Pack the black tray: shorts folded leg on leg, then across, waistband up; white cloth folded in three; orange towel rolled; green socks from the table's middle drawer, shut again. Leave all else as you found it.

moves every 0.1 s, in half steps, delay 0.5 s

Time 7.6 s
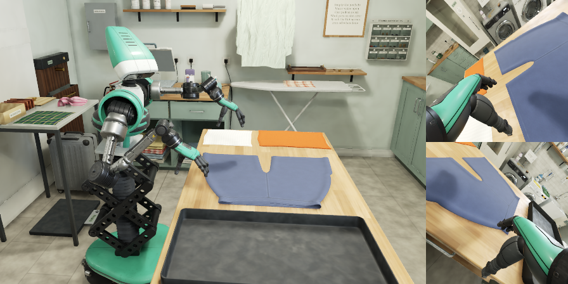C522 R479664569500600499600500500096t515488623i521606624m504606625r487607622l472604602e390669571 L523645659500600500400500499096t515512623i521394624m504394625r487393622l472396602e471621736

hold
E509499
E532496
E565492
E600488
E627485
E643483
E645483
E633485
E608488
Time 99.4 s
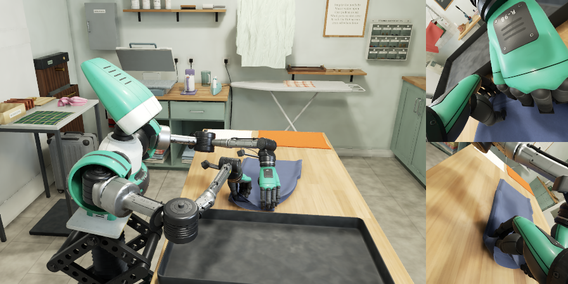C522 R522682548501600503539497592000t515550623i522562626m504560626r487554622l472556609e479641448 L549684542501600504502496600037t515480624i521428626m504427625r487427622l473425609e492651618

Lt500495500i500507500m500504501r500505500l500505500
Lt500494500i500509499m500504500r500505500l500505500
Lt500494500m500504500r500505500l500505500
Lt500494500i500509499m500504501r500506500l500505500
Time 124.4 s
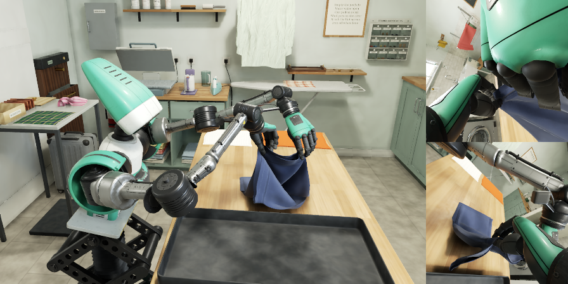C522 R543625527524597506536485592000t515550623i522562626m504560626r487554622l472556609e476619445 L577625525530595502483503598000t517455622i521442627m504447626r487453622l472451609e495614584

hold
hold
hold
hold
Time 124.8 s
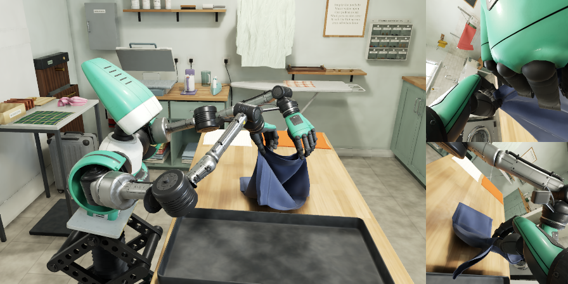C522 R543625527524597506536485592000t515550623i522562626m504560626r487554622l472556609e476619445 L577625525530595502483503598000t517455622i521442627m504447626r487453622l472451609e495614584

hold
hold
hold
hold
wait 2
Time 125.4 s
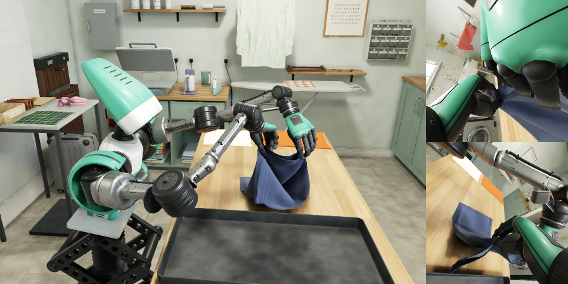C522 R543625527524597506536485592000t515550623i522562626m504560626r487554622l472556609e476619445 L577625525530595502483503598000t517455622i521442627m504447626r487453622l472451609e495614584

hold
hold
hold
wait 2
R504494497500500498500 L502494498497500496500
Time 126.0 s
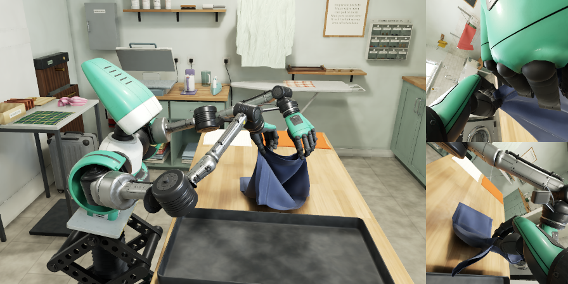C522 R543625527524597506536485592000t515550623i522562626m504560626r487554622l472556609e476619445 L577625525530595502483503598000t517455622i521442627m504447626r487453622l472451609e495614584

R507490493499500494500 L505490495495500493500
R510484490501500492500 L509484492494500489500
R514480487500500490500 L513482492491500485500
R516478487500500488500 L512480490491500483500
R516480487498500488500 L515480491489500484500
R516480489498500488500 L514480489489500484500
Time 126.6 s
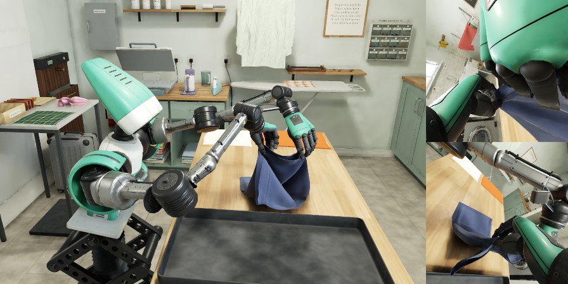C522 R544625527526597506536485592000t515550623i522562626m504560626r487554622l472556609e476619445 L577625524532595501483505598000t517455622i521442627m504447626r487453622l472451609e495614584

R516480487500500488500 L515480491489500484500
R516480487500500488500 L512480490491502485500
R514480487498500488500 L512480490491502485500
R510482490498500490500 L508484490492500487500
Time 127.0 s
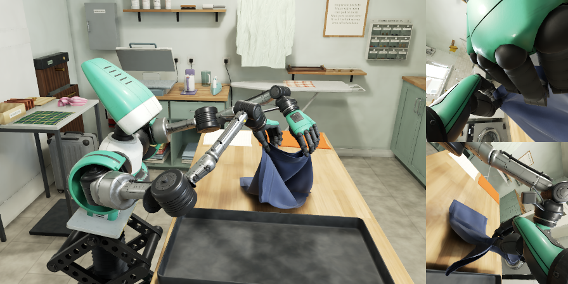C522 R547621524533594505535483592000t515550623i522562626m504560626r487554622l472556609e476618445 L580621522541591495483513598000t517455622i521442627m504447626r487453622l472451609e496616587

R507488493499500492500 L505490495494500491500
R504494497e498494498 L504494499497500494500
R502496500e495496497 L502496500
Re498498498
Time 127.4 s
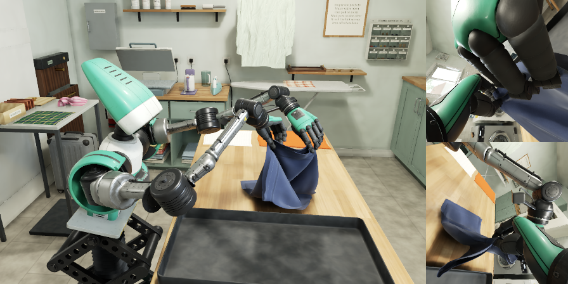C522 R551617522540591505533480592000t515550623i522562626m504560626r487554622l472556609e475617444 L584617520551586489486521597000t517455622i521442627m504447626r487453622l472451609e496617589

Le500492502
hold
hold
hold
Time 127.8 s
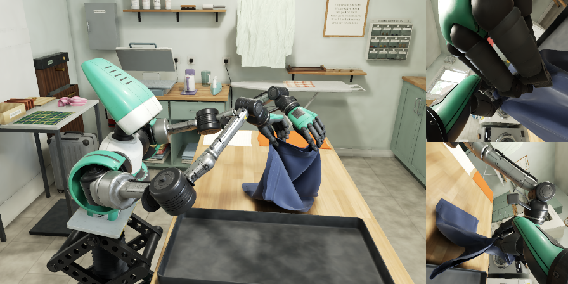C522 R553616521544590504532480592000t515550623i522562626m504560626r487554622l472556609e475616444 L585616519554583487487524596000t517455622i521442627m504447626r487453622l472451609e496618590

hold
hold
B500495500
B500483500
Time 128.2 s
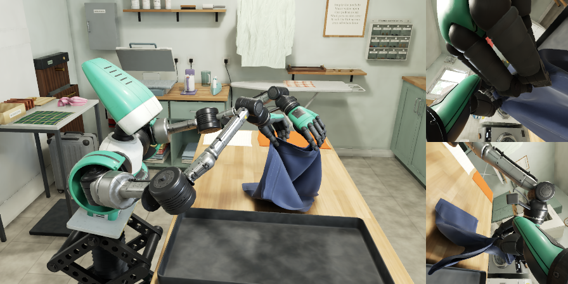C522 R553615521544590504533480592000t515550623i522562626m504560626r487554622l472556609e475616444 L585615519554583487487524596000t517455622i521442627m504447626r487453622l472451609e496617590

B500468500
B500455500
B499448500
R498498490502500500500 B499448500
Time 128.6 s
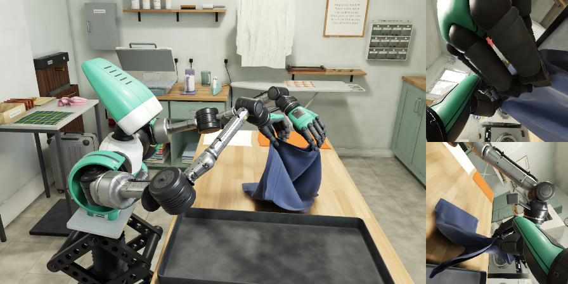C522 R553616521543590504533480592000t515550623i522562626m504560626r487554622l472556609e475616444 L585616519554583487487524596000t517455622i521442627m504447626r487453622l472451609e496617590

B500454500
B500464500
B500479500
hold
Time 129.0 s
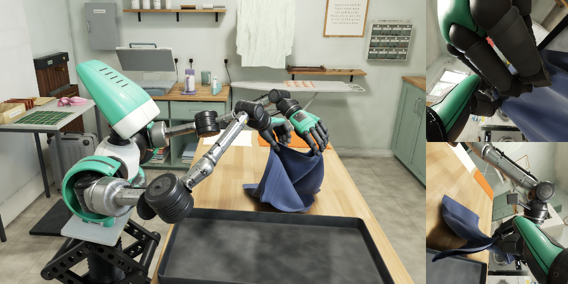C522 R551616504543590504533480592000t515550623i522562626m504560626r487554622l472556609e473616427 L584616502554583487487524596000t517455622i521442627m504447626r487453622l472451609e495617574

B500498500
hold
B500497500
B500496499
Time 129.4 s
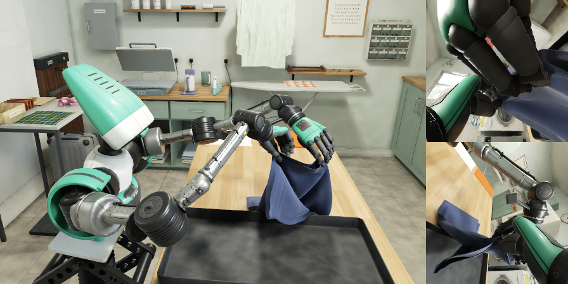C522 R550616488544590505532479592000t515550623i522562626m504560626r487554622l472556609e472616412 L582616487554583487487524596000t517455622i521442627m504447626r487453622l472451609e493617559

B500495500
B500495500
B500494500
L498498502 B500493500
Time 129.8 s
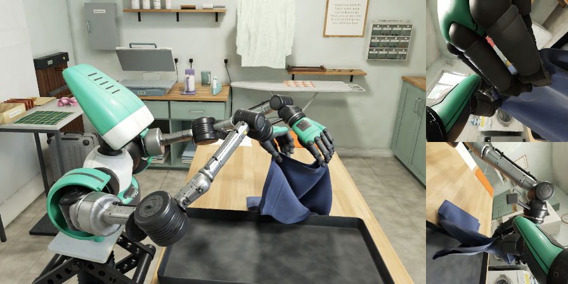C522 R550615489544590504532480592000t515550623i522562626m504560626r487554622l472556609e472616412 L582615488554583487487524596000t517455622i521442627m504447626r487453622l472451609e493617558

B500492500
B500491500
B500490500
B500490500
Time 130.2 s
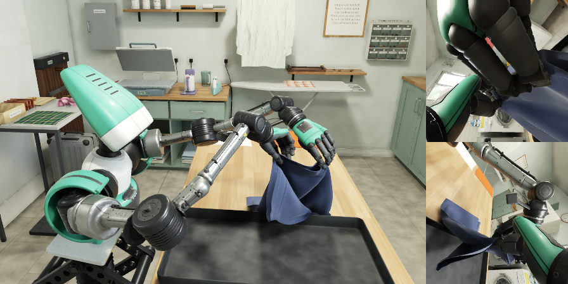C522 R550615486543590504533480592000t515550623i522562626m504560626r487554622l472556609e472616409 L582616485554583487487524596000t517455622i521442627m504447626r487453622l472451609e493617556

B500490500
R498498500 B500489500
B500488500
B500488500
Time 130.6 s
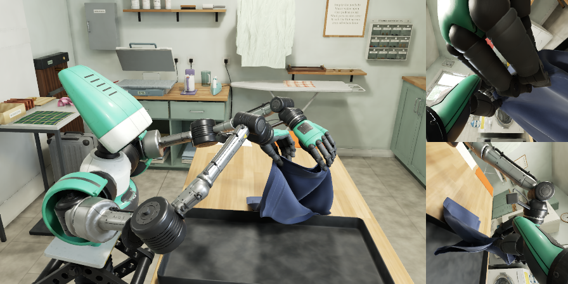C522 R549615483543590505533480592000t515550623i522562626m504560626r487554622l472556609e471616406 L581615481554583487487524596000t517455622i521442627m504447626r487453622l472451609e493617552

B500489500
B500489500
B499489500
B499488500
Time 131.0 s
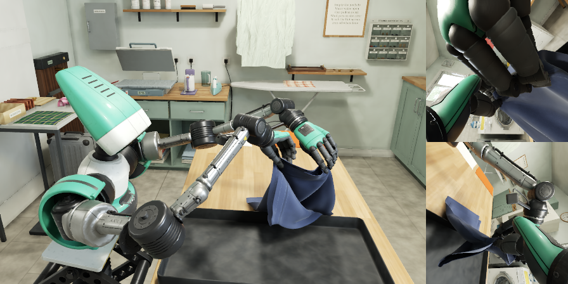C522 R549615479543590504533480592000t515550623i522562626m504560626r487554622l472556609e471616402 L581615477554583487487524596000t517455622i521442627m504447626r487453622l472451609e492617548

B500489500
B500489500
B500490500
B500490500
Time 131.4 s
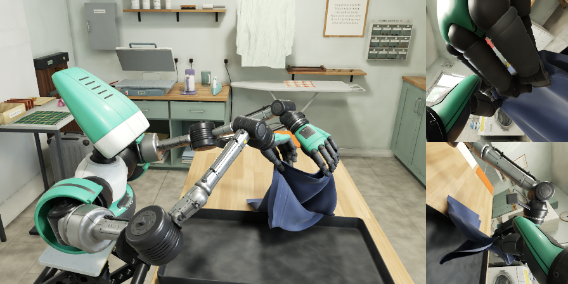C522 R548615474543590504533480592000t515550623i522562626m504560626r487554622l472556609e470616397 L581616472554583487487524596000t517455622i521442627m504447626r487453622l472451609e492617543

B500491500
B500491500
B500491500
B500492500
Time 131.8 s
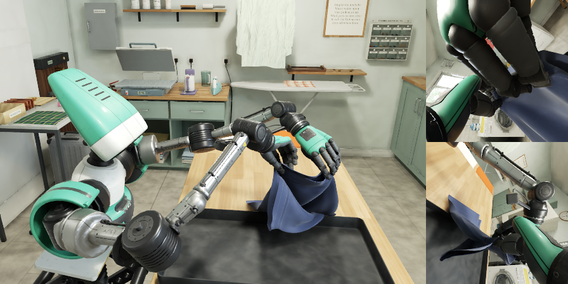C522 R548616470543590505533480592000t515550623i522562626m504560626r487554622l472556609e470616394 L580616468554583487487524596000t517455622i521442627m504447626r487453622l472451609e492617540

B500493500
B500495500
B500496500
B500496500
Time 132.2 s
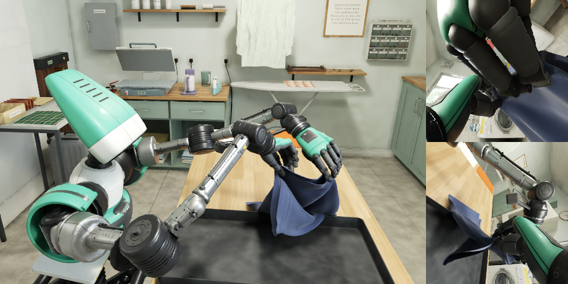C522 R547615466544590505533480592000t515550623i522562626m504560626r487554622l472556609e470616389 L580615464554583487487524596000t517455622i521442627m504447626r487453622l472451609e491617535

hold
B500498500
hold
hold
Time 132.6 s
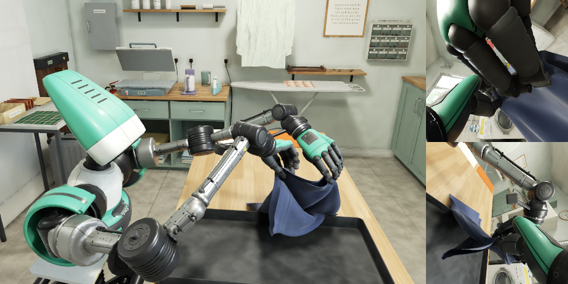C522 R547615463543590505533480592000t515550623i522562626m504560626r487554622l472556609e469616387 L580616462554583487487524596000t517455622i521442627m504447626r487453622l472451609e491617533

hold
hold
hold
hold
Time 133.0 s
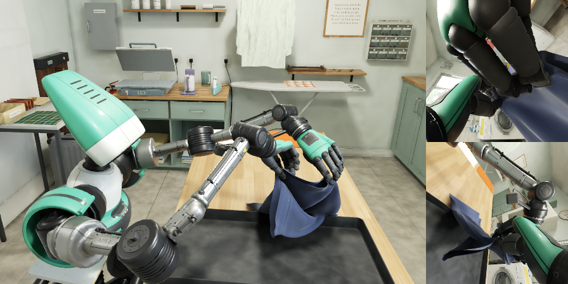C522 R547615462543590505533480592000t515550623i522562626m504560626r487554622l472556609e469616386 L579616461554583487487524596000t517455622i521442627m504447626r487453622l472451609e491617532

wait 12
R496496491 L496498491498502498500
R492496479 L492496481493504497500
R488494466500500502500 L488494468489506498500
R486492460501500504500 L486492460487508496500
R486490456 L484494456487510496500
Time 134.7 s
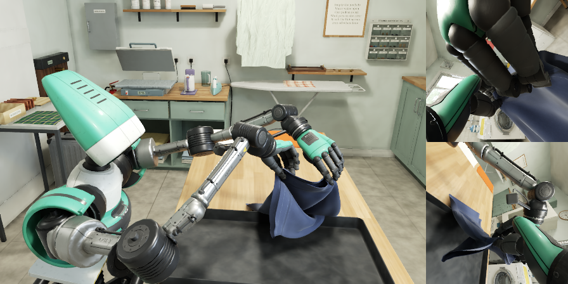C522 R547615462544590505533480592000t515550623i522562626m504560626r487554622l472556609e469616386 L579615461554583487487524596000t517455622i521442627m504447626r487453622l472451609e491617532

R483490454500500502500 L484494458485510495500
R483492454501500504500 L484492458485508495500
R486492456 L484494456485508497500
R486492456499500504500 L484492456485508497500
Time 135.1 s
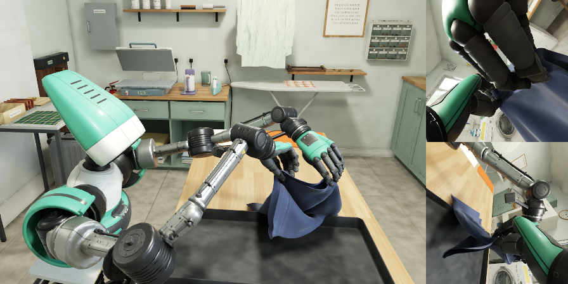C522 R545615457543590505533480592000t515550623i522562626m504560626r487554622l472556609e467617382 L578615455555581480491530595000t517455622i521442627m504447626r487453622l472451609e491619531

R485492454499500504500 L484494456485508497500
R485490454501500504500e480498479 L484494458486508499500
R486492456501500506500e480496481 L484494458486510499500e499508484
R485492454 L484496458487508498500t502476487
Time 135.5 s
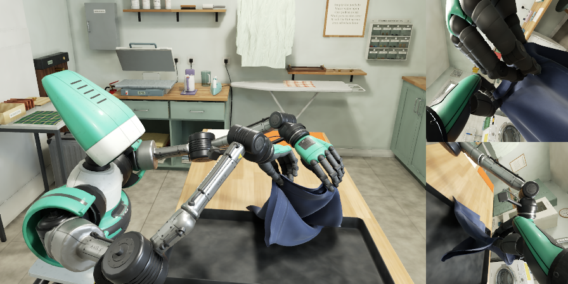C522 R543613449541591505533480592000t515550623i522562626m504560626r487554622l472556609e464618378 L575613447556577470497539592000t517455622i521442627m504447626r487453622l472451609e492622530

R486490456501500504500 L484490456487508496500
R483494454499500506500 L482498457487508498500
R486492458499500506500 L484494458486508499500
R489494465 L488496468487506498500
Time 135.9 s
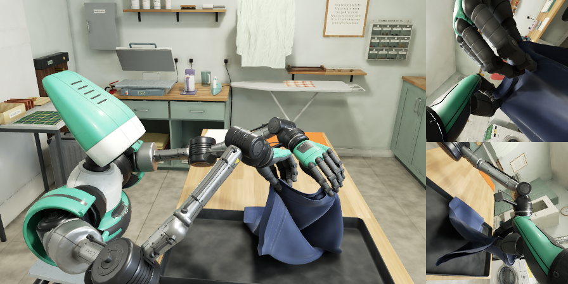C522 R540612438538592505534481592000t515550623i522562626m504560626r487554622l472556609e460619374 L572613437554572458504549587000t517455622i521442627m504447626r487453622l472451609e492626526

R493496475500500502500 L492498479492504500500
R496496489500500502500 L494496489
R497496496
hold
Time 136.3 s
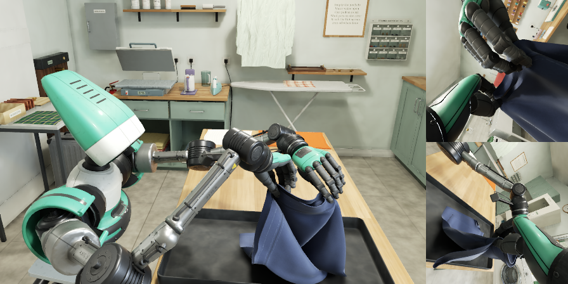C522 R537611429535594505534482592000t515550623i522562626m504560626r487554622l472556609e457619371 L568611427553567448509556582000t517455622i521442627m504447626r487453622l472451609e491627522

hold
hold
hold
hold
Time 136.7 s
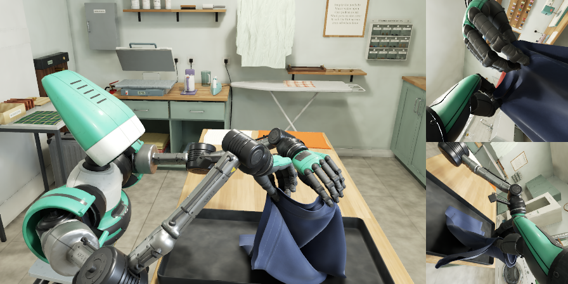C522 R536610426534594506535482592000t515550623i522562626m504560626r487554622l472556609e456619370 L567611424552565445511559580000t517455622i521442627m504447626r487453622l472451609e491628520

hold
hold
hold
hold
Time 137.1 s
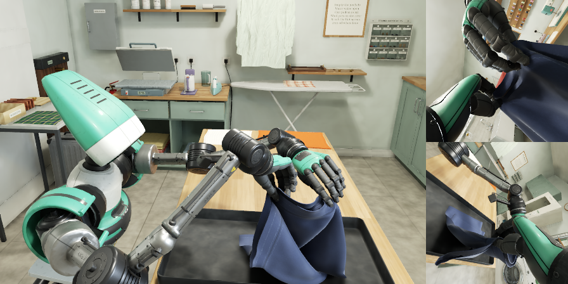C522 R536610426534594505535482592000t515550623i522562626m504560626r487554622l472556609e456619370 L567611424552565445511559580000t517455622i521442627m504447626r487453622l472451609e491628520

hold
hold
hold
hold
R498498502 L498498502
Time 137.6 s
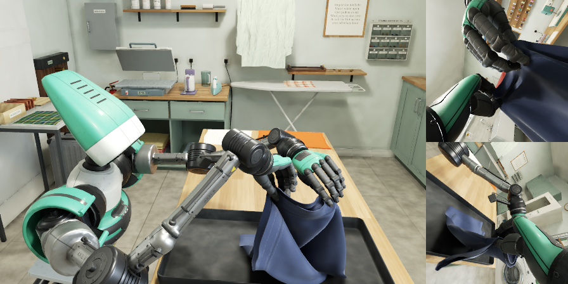C522 R536610426534594505535482592000t515550623i522562626m504560626r487554622l472556609e456619370 L567611424552565445511559580000t517455622i521442627m504447626r487453622l472451609e491628520

R498498511 L498496511502500500500
R498496521500500498500 L500496520504498501500e502492522
R498494535 L500492533506496501500
R500492543500500498500 L500490543508496501500
R499490549500500498500 L500490545508496500500
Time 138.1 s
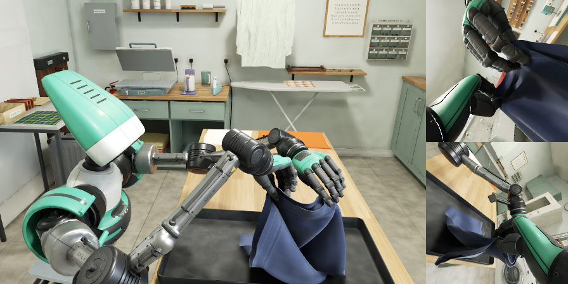C522 R536610426534594505535482592000t515550623i522562626m504560626r487554622l472556609e456619370 L567611424552565445511559580000t517455622i521442627m504447626r487453622l472451609e491628520

R499490547e511484514 L501492547509494502500
R499492547499500496500 L500492545509494502500
R499490547 L500490545511494502500
R499492547 L500490545510496500500
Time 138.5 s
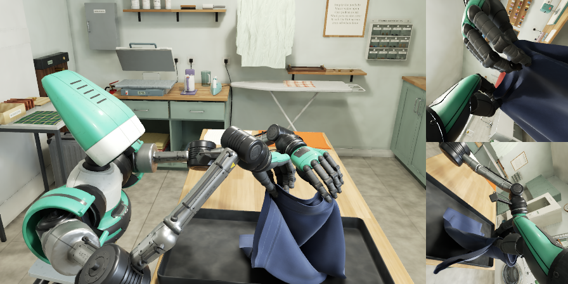C522 R536610432535594505534482592000t515550623i522562626m504560626r487554622l472556609e458618372 L567610430553568449509556582000t517455622i521442627m504447626r487453622l472451609e492627526

R501490547502500498500 L501490547510496500500
R501492547501500496500 L501492547509494502500
R499492547 L500492545509494502500
R497492547500500498500 L500490545509494502500
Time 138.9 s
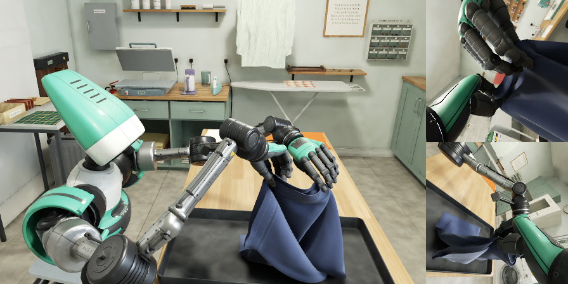C522 R536608441536593505534482592000t515550623i522562626m504560626r487554622l472556609e460616375 L568608440554571455505551586000t517455622i521442627m504447626r487453622l472451609e492625532

R499492547500500498500 L500490545510496500500
R499492547 L500490545511494502500
R499492547499500496500e510482522 L500492545509494502500
R499490547 L500492545509494502500e495486525
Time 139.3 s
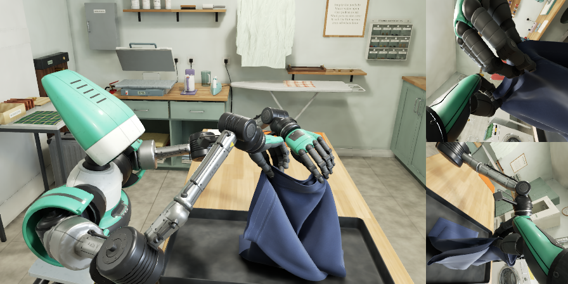C522 R536607451538592505534481592000t515550623i522562626m504560626r487554622l472556609e463614379 L568607449555575462501545589000t517455622i521442627m504447626r487453622l472451609e492624538

R498492545 L500492545510496500500e494486523
R499492537502500498500 L498490535508496500500e495486517
R499496525 L500494524e498490511
R498496513 L500496512502498502500
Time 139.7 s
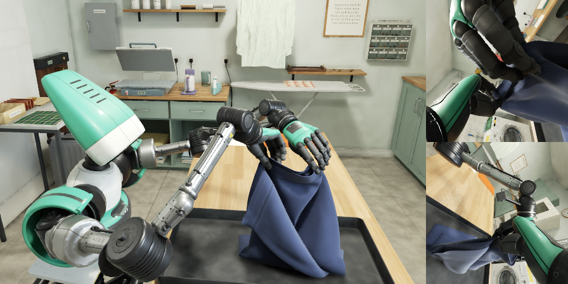C522 R536606460539592505534481592000t515550623i522562626m504560626r487554622l472556609e466612384 L568606459555577469497539592000t517455622i521442627m504447626r487453622l472451609e491622543

hold
hold
hold
R498496500 L498496498
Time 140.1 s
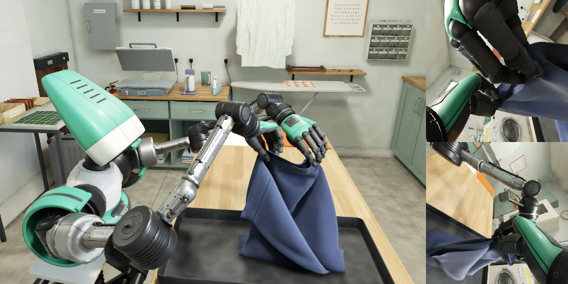C522 R536604468540591505534480592000t515550623i522562626m504560626r487554622l472556609e468610388 L569604466555579474494535594000t517455622i521442627m504447626r487453622l472451609e490619547

R496484501e508506511 L496484499500500498500e500502488
R494466501500500498500e514504520 L494464501e498492476
R492450501e511490526 L492446501e492474469
R492442501e507478529 L494442501e488460468
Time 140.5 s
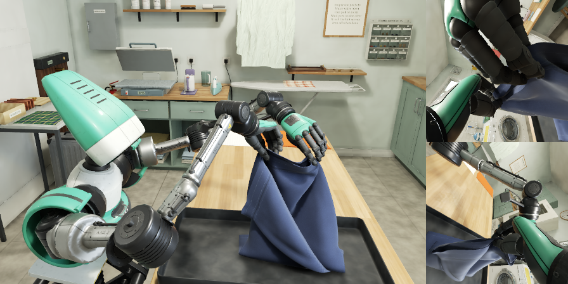C522 R536604469540591505534480592000t515550623i522562626m504560626r487554622l472556609e468609388 L569604467555580475493534594000t517455622i521442627m504447626r487453622l472451609e490619547

R496438501e506470533 L496438499e488452466
R500452500e503474526 L500452500e489456472
R502462500e499474518 L502462500e488462480
R502464500e497472517 L502466500e489462484
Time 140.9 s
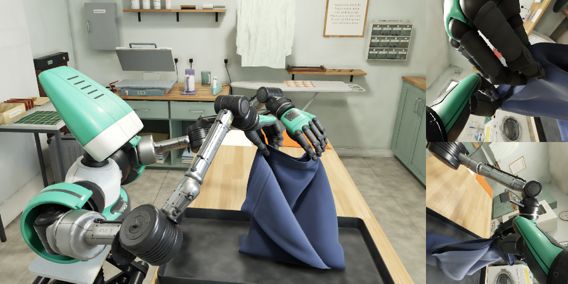C522 R536598469541591505533480592000t515550623i522562626m504560626r487554622l472556609e470609391 L568598467556579475494534594000t517455622i521442627m504447626r487453622l472451609e490617543

R500462502e497470519 L500462500e488458482
R498458500498500500500e498470523 L500458500e486454478
R500464500e498474523 L502466500e488458478
R502480502e501488518 L502482500e493476483
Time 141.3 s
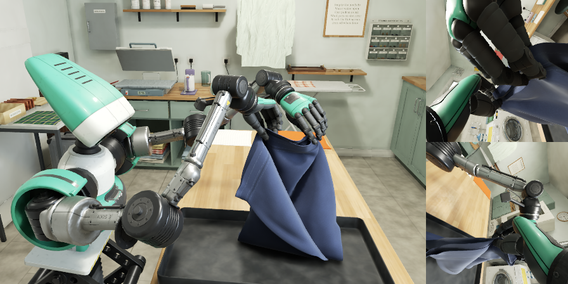C522 R535589468541591505533480592000t515550623i522562626m504560626r487554622l472556609e471605396 L568588467556579475494534594000t517455622i521442627m504447626r487453622l472451609e488610538

R504496501500500502500e505502513 L504498499e497494486
hold
hold
L498494500500500500500
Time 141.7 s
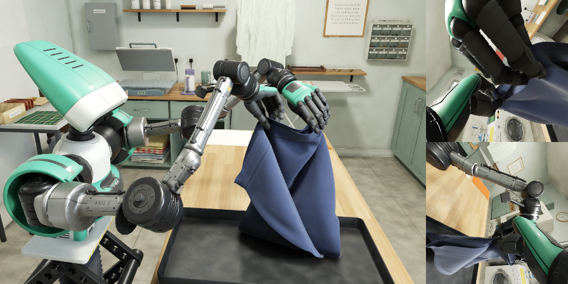C522 R536580468541591504533480592000t515550623i522562626m504560626r487554622l472556609e470598400 L568579467556579475494534594000t517455622i521442627m504447626r487453622l472451609e484599533

hold
hold
L498496500
L500498500
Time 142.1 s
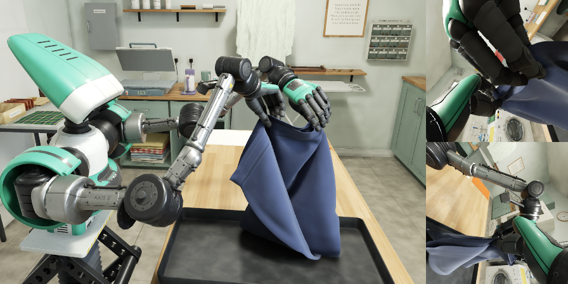C522 R537580468540592505534480592000t515550623i522562626m504560626r487554622l472556609e471599402 L569580467556579475494534594000t517455622i521442627m504447626r487453622l472451609e484599531

hold
hold
hold
hold
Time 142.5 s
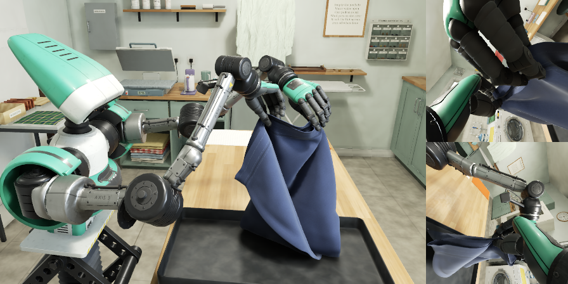C522 R536579469540591505534480592000t515550623i522562626m504560626r487554622l472556609e471598402 L568579467556579475494534594000t517455622i521442627m504447626r487453622l472451609e484598531

hold
hold
hold
hold
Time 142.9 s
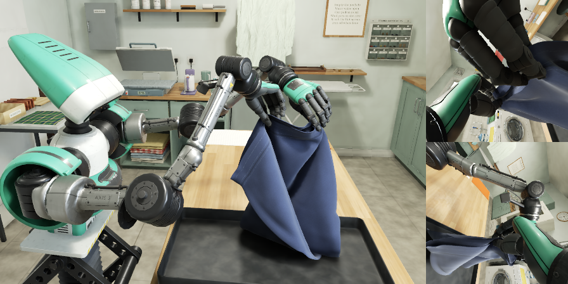C522 R536579469540591505534481592000t515550623i522562626m504560626r487554622l472556609e471598402 L569579467556579475494534594000t517455622i521442627m504447626r487453622l472451609e484598531

hold
hold
hold
hold
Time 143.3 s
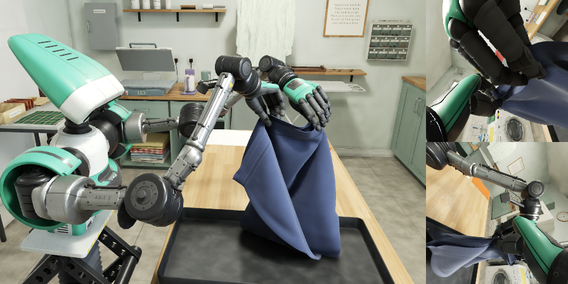C522 R536579469540591505534480592000t515550623i522562626m504560626r487554622l472556609e471598402 L569579467556579475494534594000t517455622i521442627m504447626r487453622l472451609e484598531

hold
hold
hold
hold
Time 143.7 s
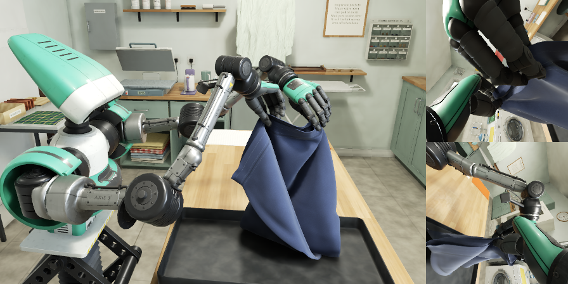C522 R536579469540591505534480592000t515550623i522562626m504560626r487554622l472556609e471598402 L569579467556579475494534594000t517455622i521442627m504447626r487453622l472451609e484598531

hold
hold
hold
hold
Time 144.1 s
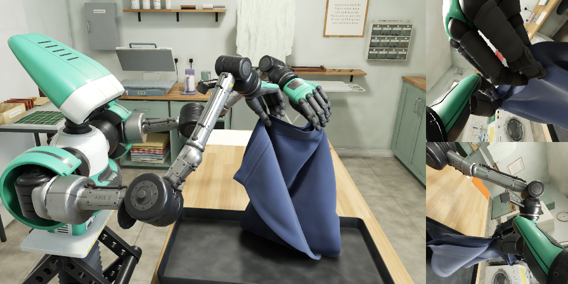C522 R536579469540591505534480592000t515550623i522562626m504560626r487554622l472556609e471598402 L569579467556579475494534594000t517455622i521442627m504447626r487453622l472451609e484598531

hold
hold
hold
hold
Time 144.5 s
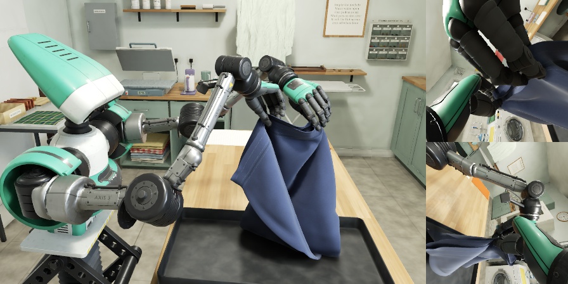C522 R536579469540591505534480592000t515550623i522562626m504560626r487554622l472556609e471598402 L569579467556579475494534594000t517455622i521442627m504447626r487453622l472451609e484598531

hold
hold
hold
hold
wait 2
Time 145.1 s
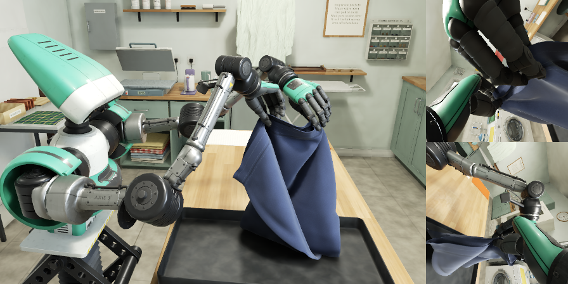C522 R536579469540591505534480592000t515550623i522562626m504560626r487554622l472556609e471598402 L569579467556579475494534594000t517455622i521442627m504447626r487453622l472451609e484598531

hold
hold
hold
hold
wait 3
